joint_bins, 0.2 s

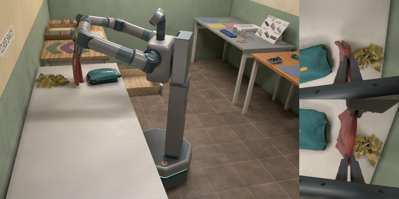R joints 101 14 -82 69 93 -89 -70, 746 -7 1033, 19 18 -97, 78 57 26, 8. L joints 113 22 -98 92 96 -92 15, 668 97 1033, 23 12 -97, 77 58 26, 7. Torso joints 606. Base. Camera -360 1911 1805, 21 -85 -49, -96 -26 4

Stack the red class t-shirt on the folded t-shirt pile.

128 137 130 145 129 126 136 14 129 125 131 134 132 126 137 12 128 128 128 128
